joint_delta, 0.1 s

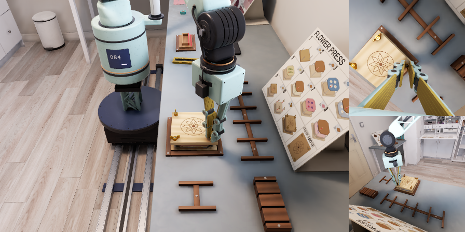R joints -28 52 74 0 54 -98, 865 447 75, 0 0 -100, 80 59 0, 13. Torso joints 22. Base. Camera 1473 364 674, -75 -4 -65, -2 100 -4

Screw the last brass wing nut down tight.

R500500500500500705499 B500500500
